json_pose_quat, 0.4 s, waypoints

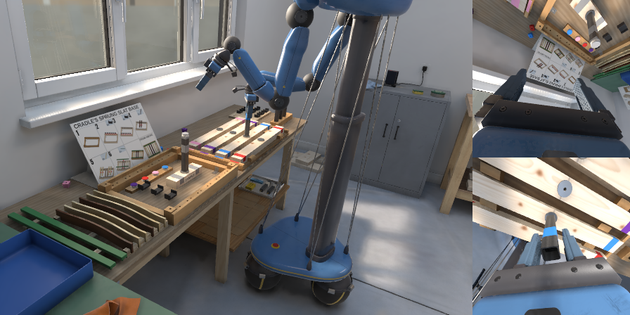R 429 69 172, 0 0 -100, 77 -64 0, 44. L 386 475 401, 44 38 -82, -65 76 0, 94. Base. Camera -824 1576 790, 60 -68 -41, -73 -68 7
{"right": {"position": [0.429, 0.069, 0.172], "rotation": [0.000, -0.906, -0.424, -0.001], "gripper": 0.044}, "left": {"position": [0.386, 0.475, 0.401], "rotation": [0.285, -0.328, 0.895, 0.105], "gripper": 0.094}, "base": [0.000, 0.000, 0.000]}

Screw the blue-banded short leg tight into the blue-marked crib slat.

{"right": {"rotation": [0.000, -0.797, -0.604, 0.000]}}
